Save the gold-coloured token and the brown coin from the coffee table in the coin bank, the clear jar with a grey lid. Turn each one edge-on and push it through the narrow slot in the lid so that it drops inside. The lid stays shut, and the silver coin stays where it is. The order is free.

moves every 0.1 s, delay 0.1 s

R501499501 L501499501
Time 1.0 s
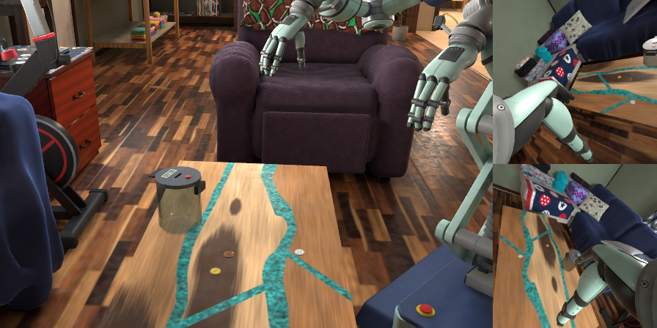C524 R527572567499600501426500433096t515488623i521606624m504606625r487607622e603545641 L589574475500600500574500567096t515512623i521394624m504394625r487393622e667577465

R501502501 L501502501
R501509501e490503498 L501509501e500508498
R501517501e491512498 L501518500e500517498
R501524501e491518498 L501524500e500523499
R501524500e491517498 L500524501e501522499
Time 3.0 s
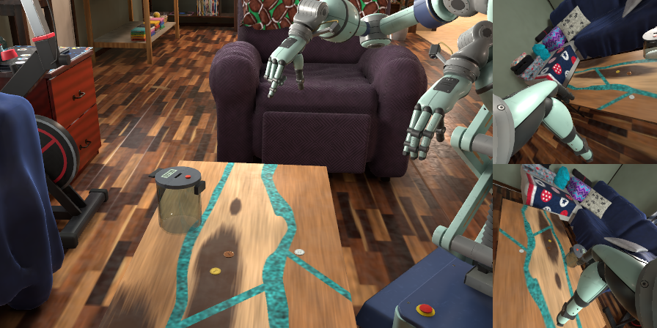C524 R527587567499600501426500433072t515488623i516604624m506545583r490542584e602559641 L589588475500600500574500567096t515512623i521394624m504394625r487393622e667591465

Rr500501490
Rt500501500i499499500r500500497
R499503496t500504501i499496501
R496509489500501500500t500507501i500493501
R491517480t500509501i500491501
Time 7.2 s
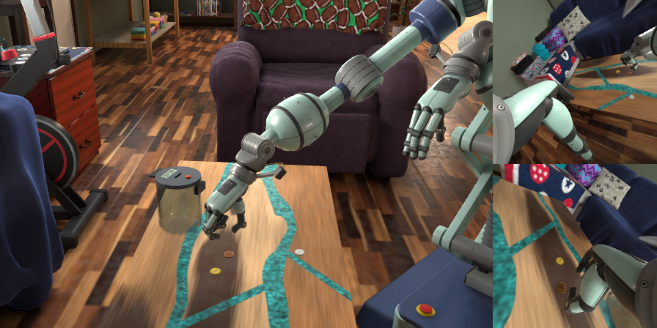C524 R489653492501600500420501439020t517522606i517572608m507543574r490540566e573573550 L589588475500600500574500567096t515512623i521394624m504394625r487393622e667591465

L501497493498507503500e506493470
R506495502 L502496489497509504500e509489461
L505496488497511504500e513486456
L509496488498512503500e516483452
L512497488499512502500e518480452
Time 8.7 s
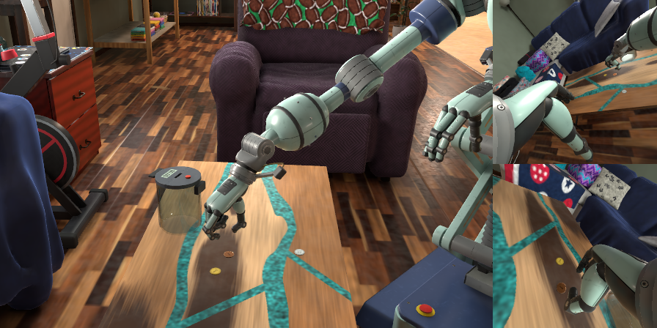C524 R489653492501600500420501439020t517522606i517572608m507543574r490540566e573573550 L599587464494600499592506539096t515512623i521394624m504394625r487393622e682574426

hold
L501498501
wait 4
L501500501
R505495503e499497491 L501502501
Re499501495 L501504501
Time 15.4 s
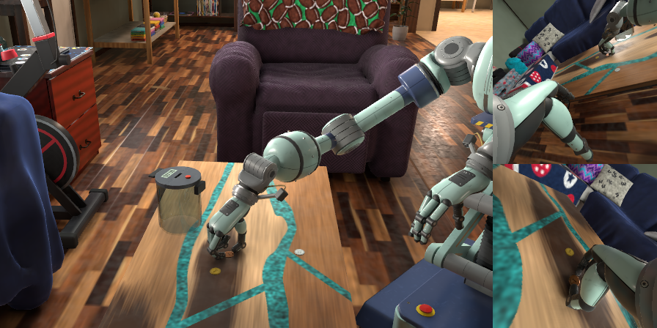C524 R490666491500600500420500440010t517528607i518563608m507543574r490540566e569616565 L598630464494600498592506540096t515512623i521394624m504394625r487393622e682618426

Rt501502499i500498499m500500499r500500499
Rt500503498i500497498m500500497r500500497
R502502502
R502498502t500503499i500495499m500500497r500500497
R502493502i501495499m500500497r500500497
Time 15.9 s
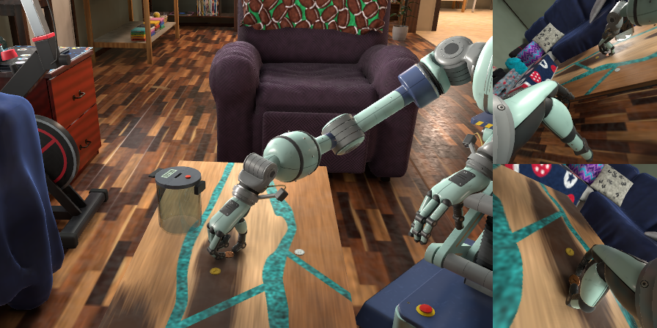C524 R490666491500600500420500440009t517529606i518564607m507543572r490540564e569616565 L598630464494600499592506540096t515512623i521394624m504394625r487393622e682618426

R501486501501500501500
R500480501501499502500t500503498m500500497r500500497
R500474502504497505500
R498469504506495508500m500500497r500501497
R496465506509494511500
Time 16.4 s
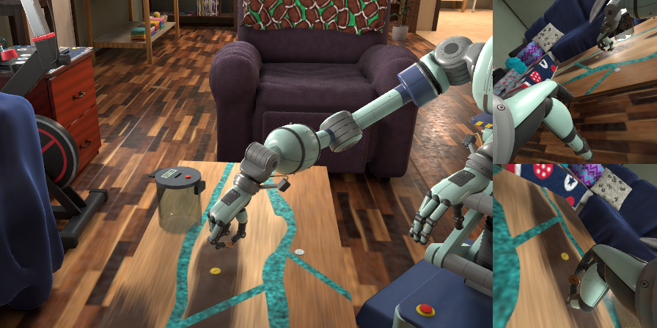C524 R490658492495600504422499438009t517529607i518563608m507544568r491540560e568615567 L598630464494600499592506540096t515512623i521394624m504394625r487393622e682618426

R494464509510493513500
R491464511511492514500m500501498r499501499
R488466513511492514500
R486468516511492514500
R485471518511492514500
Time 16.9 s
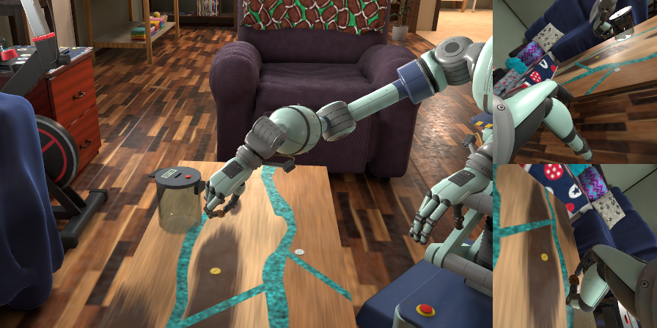C524 R485641497473595518430494428009t517529607i518563608m507544565r490542558e564609572 L598630464494600499592506540096t515512623i521394624m504394625r487393622e682618426

R483473519511492514500
R482475520511493514500
R481476522511493515500
R480478523511492515500
R479480524511492514500
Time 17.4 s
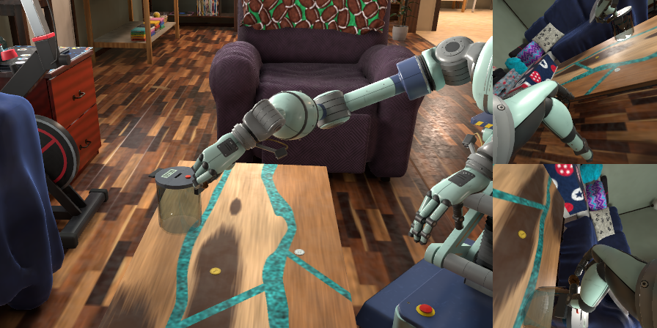C524 R474626509445577532444494418010t517529607i518563608m507545564r489542558e561603579 L598630464494600499592506540096t515512623i521394624m504394625r487393622e682618426

R478481524510492514500
R478483525510492514500
R479486525510493514500
R481489522509494512500
R485492518507495509500
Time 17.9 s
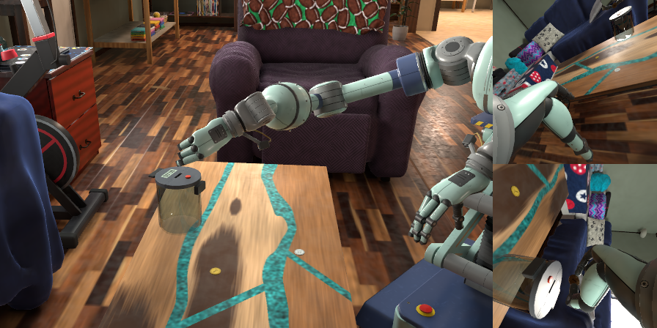C524 R461616521424554535457498410010t517529607i518563608m507545564r489542558e561599588 L598630464494600499592506540096t515512623i521394624m504394625r487393622e682618426

R492495511504497505500
hold
hold
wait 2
R502498501
hold
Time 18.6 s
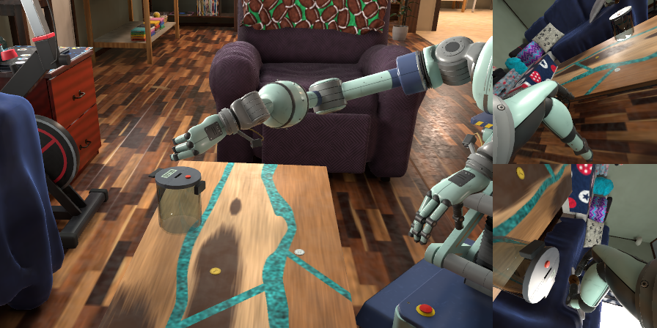C524 R458615525419547535460500408010t517529607i518563608m507545564r489542558e561597591 L598630464494600499592506540096t515512623i521394624m504394625r487393622e682618426

hold
hold
R499506502503500507500
R498513503506500514500
R499519502507499517500e506520492
R500518501506499516500
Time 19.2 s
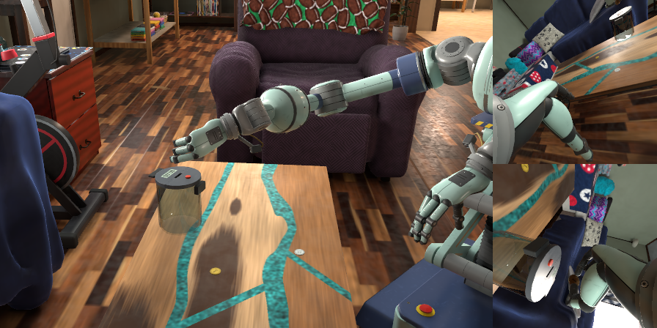C524 R457617525415538537460500408010t517529607i518563608m507545564r489542558e562600592 L598630464494600499592506540096t515512623i521394624m504394625r487393622e682618426

R502515500505500513500
R503512500504500509500
R503506500503500505500
R502501501501500502500t499502499i501494497
hold
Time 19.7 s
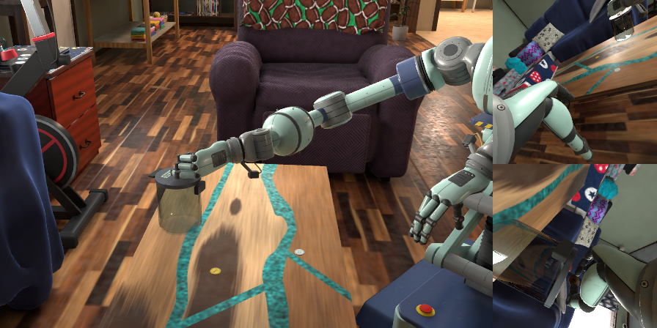C524 R457624525409518539461500408010t517529607i518563608m507545564r489542558e566607591 L598630464494600499592506540096t515512623i521394624m504394625r487393622e681618426

hold
hold
hold
hold
R500498502
hold
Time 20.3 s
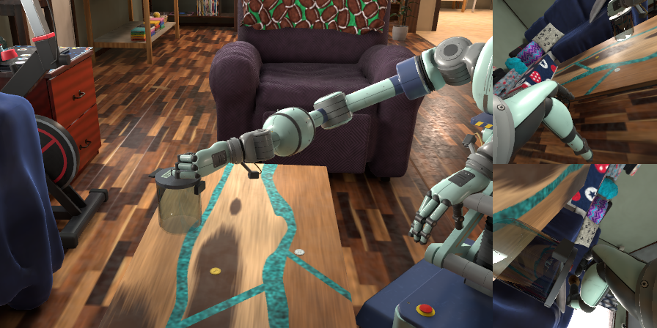C524 R457623525409517539461500408010t517529607i518563608m507545564r489542558e566608591 L598630464494600499592506540096t515512623i521394624m504394625r487393622e681618426

hold
hold
R502502500
R502505499
R502507499
R502505500
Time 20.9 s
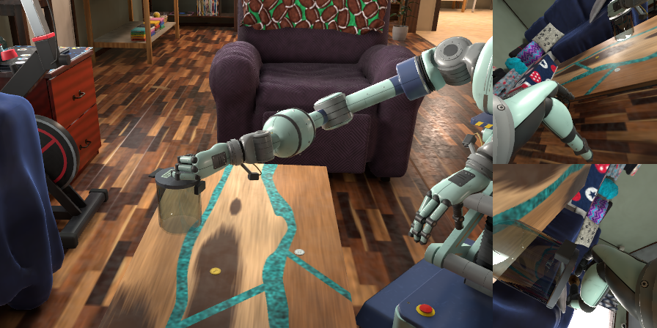C524 R457625525409517539461500408010t517529607i518563608m507545564r489542558e566608590 L598630464494600499592506540096t515512623i521394624m504394625r487393622e681618426

R502505501
R502504501
hold
hold
R501499501
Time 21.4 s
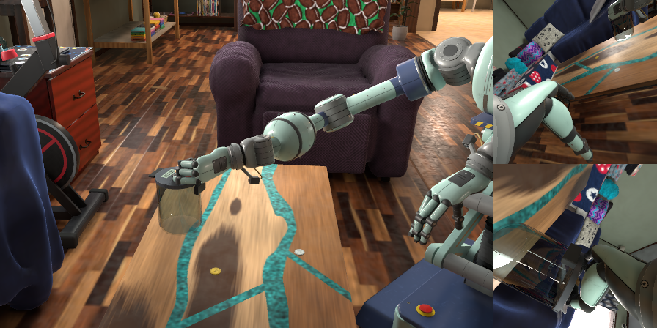C524 R457627525409517539461500408010t517529607i518563608m507545564r489542558e566609590 L598630464494600499592506540096t515512623i521394624m504394625r487393622e681618426

hold
Ri501496498
Rt500501499i500499499
Rt500499500i500501500
hold
Rt500498500i500501500
Rt500496500i499505500m500499504r500499503
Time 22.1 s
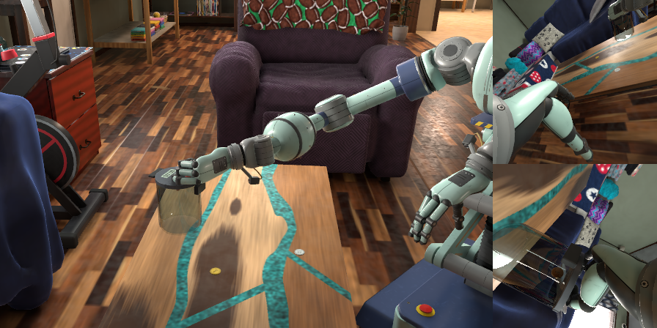C524 R457627525409517539461500408011t517528607i518564608m507545564r489542558e566609590 L598630464494600499592506540096t515512623i521394624m504394625r487393622e681618426

Rt500493499i499508500m500500506r500499505
Rt500495499i499507500m500500506r500499506
Rm500500506r500499505
hold
R501498501r500500502
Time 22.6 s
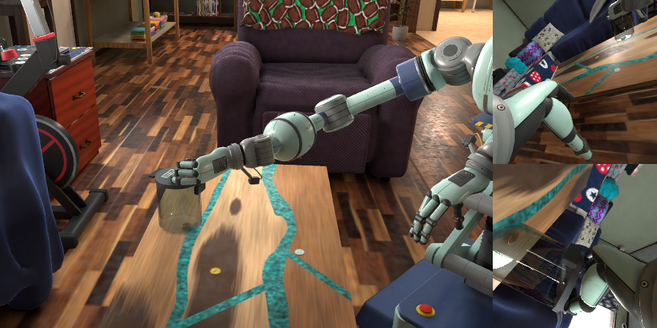C524 R457627525409517539461500408021t517522606i517572608m507544572r490540564e566609590 L598630464494600499592506540096t515512623i521394624m504394625r487393622e681618426

R501493501
R502488500499501500500
R504485494495503496500
R507486487491506491500
R510489481489507489500
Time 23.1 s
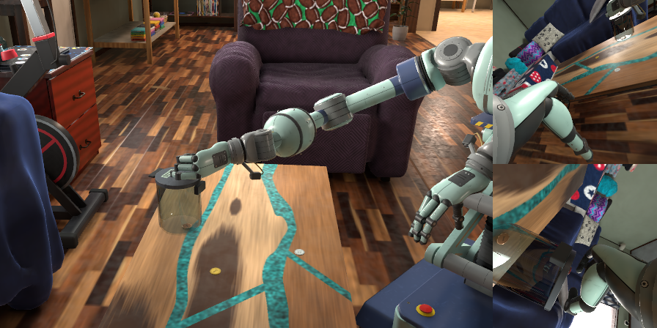C524 R458623523411523540458498409021t517522606i517572608m507544574r490541566e566608590 L598630464494600498592506540096t515512623i521394624m504394625r487393622e681618426

R512494479488508488500
R512498478487508487500
R512499477487508487500
R512501478488508488500
R512501479488508488500
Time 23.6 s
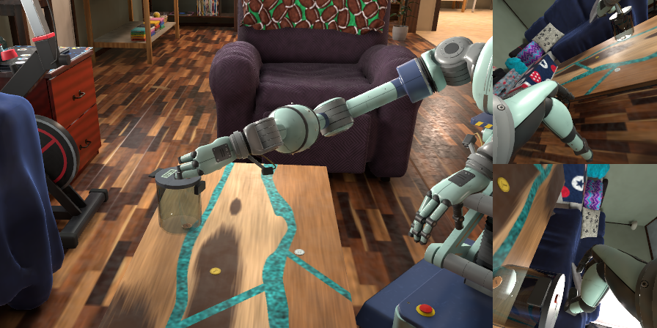C524 R464622512425550544445489418021t517522606i517572608m507544574r490541566e564608578 L598630464494600499592506540096t515512623i521394624m504394625r487393622e681618426

R512503479487509488500
R511503479487509488500
R511505479487508487500
R510505481487508487500
R511506481488508488500
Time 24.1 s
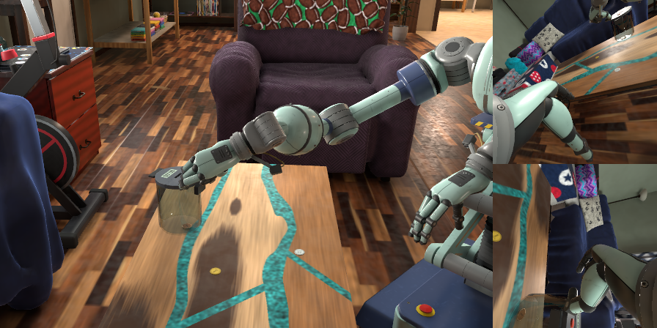C524 R470626500446575539430486430021t517522606i517572608m507544574r490541566e564609564 L598630464494600499592506540096t515512623i521394624m504394625r487393622e681618426

R511506481488508488500
R511508481487508488500
R510509482487508488500
R510511483487508488500
R510511483488508488500
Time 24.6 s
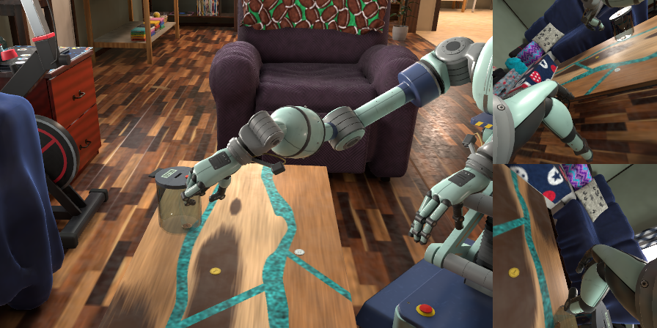C524 R476631489469592526418488444021t517522606i517572608m507544574r490541566e565607553 L598630464494600499592506540096t515512623i521394624m504394625r487393622e681618426

R509512484488508488500
R509513485487508487500
R509517486487508487500
R509519486488508489500
R510524487491506492500
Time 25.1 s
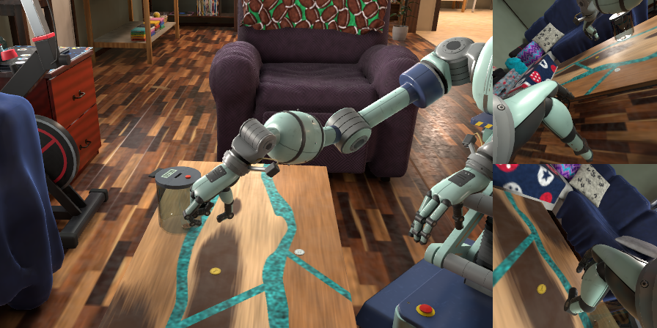C524 R481640480494600507409497458021t517522606i517572608m507544574r490541566e567605544 L598630464494600498592506540096t515512623i521394624m504394625r487393622e681618426

R509528490495503495500
R507526494498501498500
R504518498
R503509501
hold
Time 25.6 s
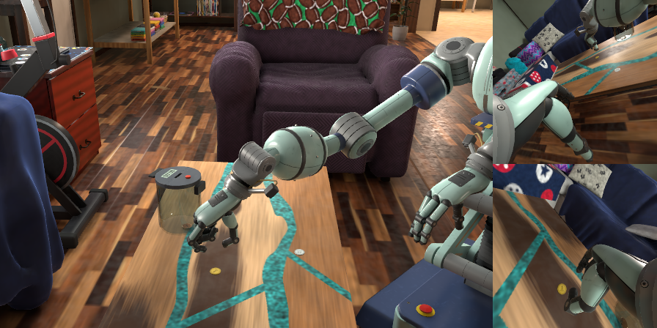C524 R484652475500600500407500462021t517522606i517572608m507544574r490541566e570607540 L598630464494600499592506540096t515512623i521394624m504394625r487393622e681618426

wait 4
R502499501
hold
R502498501
hold
hold
R502509502
R502519502
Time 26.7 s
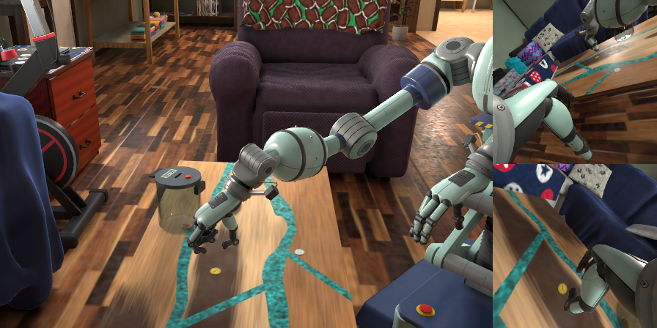C524 R484652475500600500407500462021t517522606i517572608m507544574r490541566e570607540 L598630464494600499592506540096t515512623i521394624m504394625r487393622e681618426

R503523502
R503519501
R504514501
R504510502
R503507503
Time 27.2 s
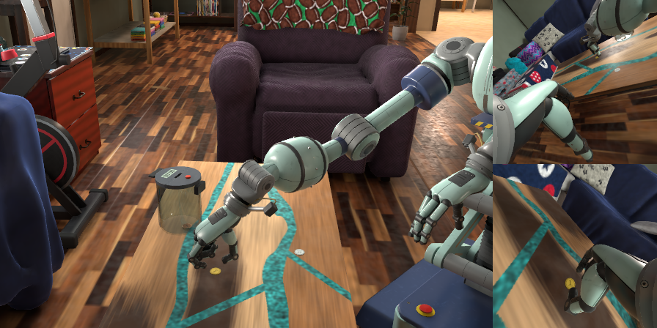C524 R484662475500600500407500462021t517522606i517572608m507544574r490541566e571608538 L598630464494600499592506540096t515512623i521394624m504394625r487393622e681618426

R503506503
R503504502
R504503502
hold
R505500503
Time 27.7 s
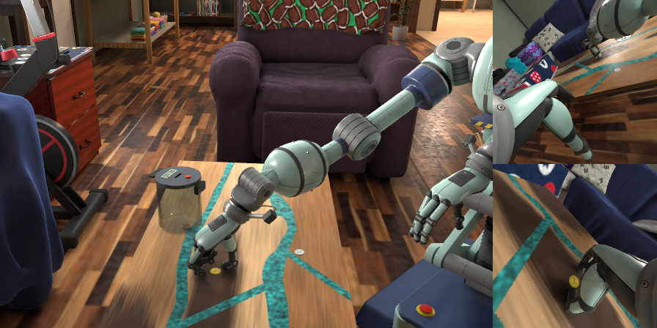C524 R483666475500600500407500462020t517522606i517571607m507544574r490541566e571607536 L598630464494600499592506540096t515512623i521394624m504394625r487393622e681618426

Ri499501501
hold
Rt500502500i500499501
Rt501505500i501496501
hold
Ri500495500
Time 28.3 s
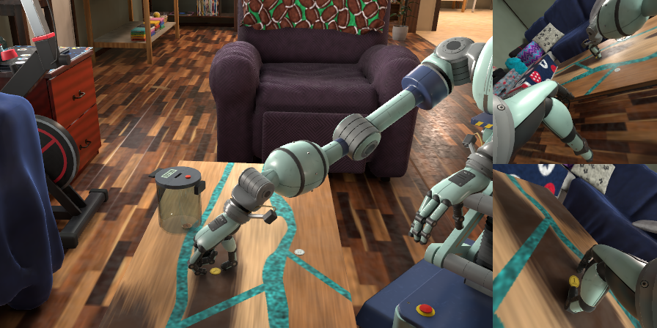C524 R483666475499600500407500462017t517525606i517569607m507544574r490541566e571607536 L598630464494600499592506540096t515512623i521394624m504394625r487393622e681618426

Rt500502500i500496500
Ri500496500
Rt500502500i500496501
Rt500503500i500496501
Rt500504500i500496501
Rt500500499i500499500
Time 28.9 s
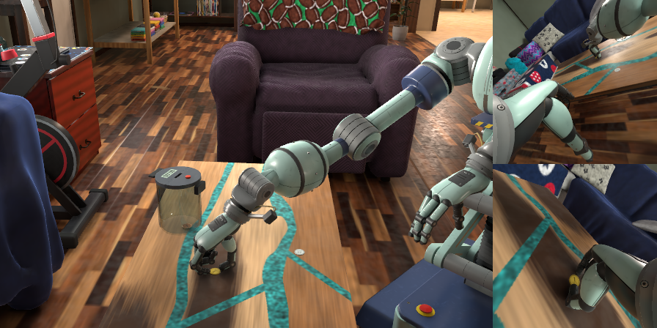C524 R483666475500600500407500462010t517528606i518563607m507544574r490541566e571607536 L598630464494600499592506540096t515512623i521394624m504394625r487393622e681618426

Rt500502499i500498499m500500499r501500499
Rt501503498i501497498m500500497r500500497
Rt501504499i501496499
R504496503t500503499m500500497r500500497
R504491503m500500497r500500497
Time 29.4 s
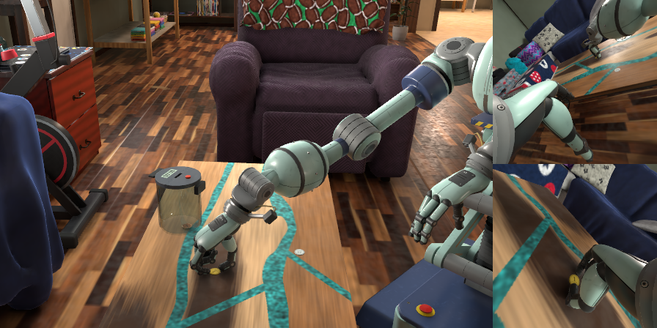C524 R483666475500600500407500462009t518529606i518563607m507544571r490541563e571607536 L598630464494600499592506540096t515512623i521394624m504394625r487393622e681618426

R504485503m500500497
R503480503501499502500m500500497r500500497
R502475504505497505500
R500471505508495508500m500500497r500501498e496495502
R499469507511493511500e495494504
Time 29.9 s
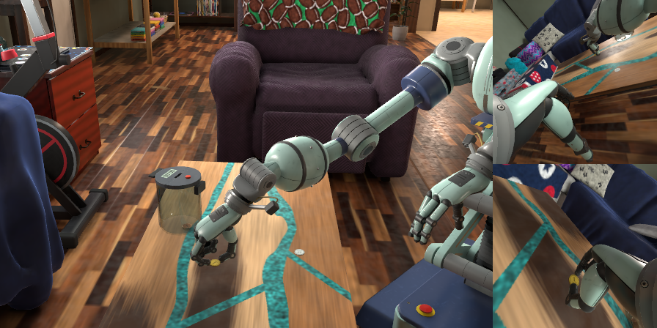C524 R483659476497600503408498461009t518529607i518563608m507544567r490541559e571609539 L598630464494600499592506540096t515512623i521394624m504394625r487393622e681618426

R497470510512492512500
R497471511512492512500
R496473513513492512500
R495475516513492513500
R493476518513492513500
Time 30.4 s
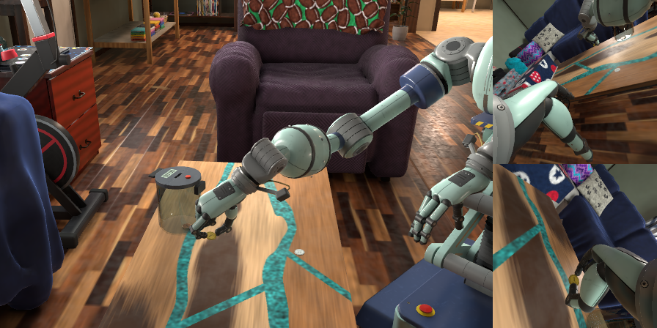C524 R480644481474594522416489447009t518529607i518563608m507544565r490542558e569609546 L598630464494600499592506540096t515512623i521394624m504394625r487393622e681618426

R493478519513492512500
R492479519513492512500
R492481521512492513500
R491482522512492513500
R490484523513492512500
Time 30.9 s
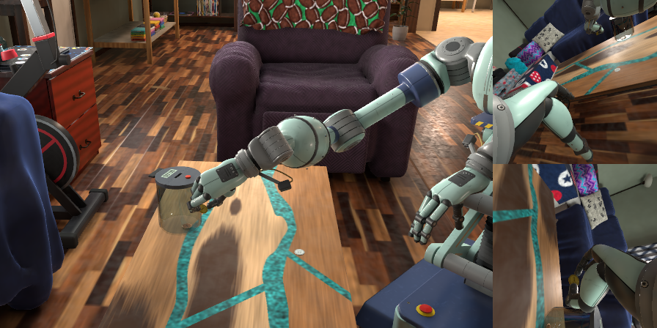C524 R475632491450578537427485433009t518529607i518563608m507544565r490542558e566610556 L598630464494600499592506540096t515512623i521394624m504394625r487393622e681618426

R489484524513492512500
R489486525513492513500
R490488526512491513500
R489489526512492512500
R488490527513492512500
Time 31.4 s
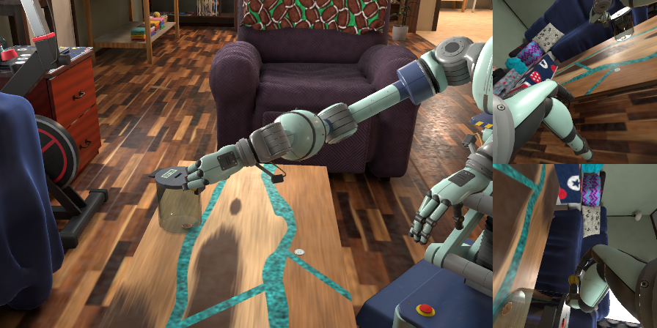C524 R468624503429555544442488420009t518529607i518563608m507544565r490542558e564609570 L598630464494600499592506540096t515512623i521394624m504394625r487393622e681618426

R488492527513492513500
R488494528512492513500
R488497528512492512500
R487499528511492511500
R489504525508495508500
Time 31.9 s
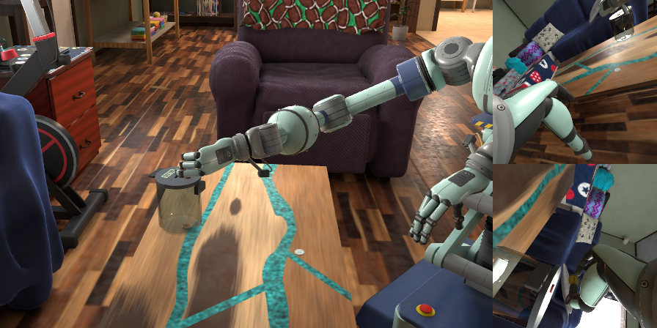C524 R461620517413527542456496410009t518529607i518563608m507544565r490542558e564607585 L598630464494600499592506540096t515512623i521394624m504394625r487393622e681618426

R492507519504498504500
R495508511
R498507506
R500505502
R501501501
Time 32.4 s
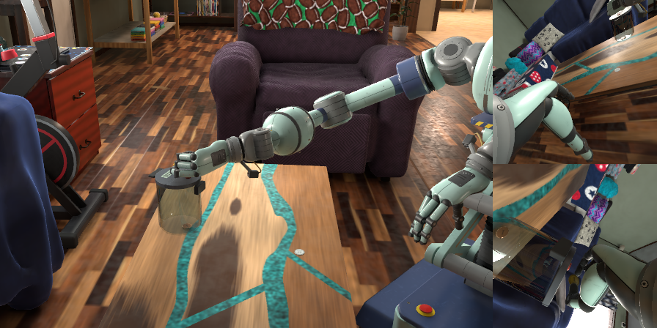C524 R457623525410517539460500408009t518529607i518563608m507544565r490542558e565607590 L598630464494600499592506540096t515512623i521394624m504394625r487393622e681618426

hold
hold
hold
R502501501
R502504500500499500500
R503505500
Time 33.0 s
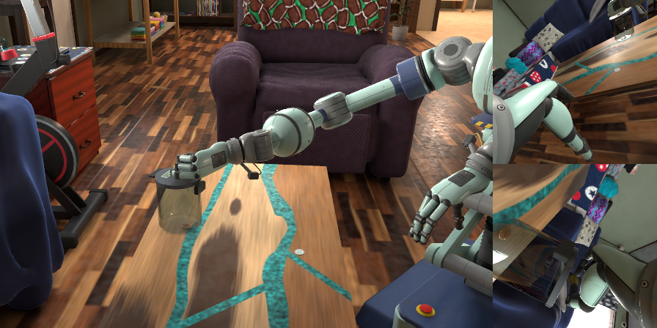C524 R457624525410518539460500408009t518529607i518563608m507544565r490542558e566608590 L598630464494600499592506540096t515512623i521394624m504394625r487393622e681618426

R502505500
R502504500
R502504501
R502502501
hold
